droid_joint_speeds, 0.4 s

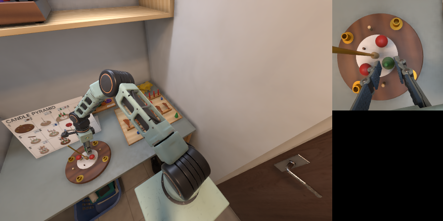R joints -7 65 35 81 -18 37 -66, 510 372 78, -9 33 -94, 97 24 -1, 35. Torso joints 434. Base. Camera -13 94 789, 56 -36 -74, -53 -85 0

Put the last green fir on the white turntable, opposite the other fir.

[0.28, -0.41, -0.01, 0.47, 0.14, -0.17, 0.23, 0.74, 0.000, 0.000, 0.000, 0.000]
